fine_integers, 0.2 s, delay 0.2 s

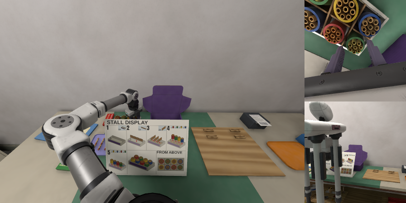R 786 126 928, 0 0 -100, 72 -69 0, 49. Base. Camera 258 0 1482, 81 0 -58, 0 -100 0
78550,12617,92765,28904,12283,-82,4925,0,0,0

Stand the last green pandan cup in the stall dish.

77569,13518,100436,28905,12266,-90,8325,-3,-8,0
